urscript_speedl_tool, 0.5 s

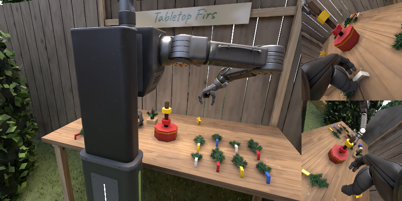R 332 292 928, 1 100 2, -89 0 46, 45, tips 13 10 105, 20 68 106, 6 69 105, -8 34 55, -18 33 50. L -96 499 1094, 1 100 3, -94 0 34, 25, tips 12 -19 105, 21 -56 105, 5 -57 105, -8 -33 51, -18 -34 46. Base. Camera 541, 0 29 96, 100 0 0

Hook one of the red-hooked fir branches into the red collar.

speedl(in_tool([0.087, -0.005, 0.113, 0.00, -0.04, -0.08]), a=5) # right
rq_move(110) # right
set_thumb([0.000, 0.000, 0.000]) # right
set_index([0.000, 0.000, 0.000]) # right
set_middle([0.000, 0.000, 0.000]) # right
set_ring([0.000, 0.000, 0.000]) # right
set_little([0.000, 0.000, 0.000]) # right
speedl(in_tool([-0.042, 0.036, -0.130, 0.00, 0.01, -0.48]), a=5) # left
rq_move(85) # left
set_thumb([0.000, 0.015, 0.000]) # left
set_index([-0.002, -0.016, 0.001]) # left
set_middle([0.000, -0.018, 0.000]) # left
set_ring([0.000, 0.000, 0.005]) # left
set_little([0.001, 0.002, 0.005]) # left
set_base([0.000, 0.000, 0.000])
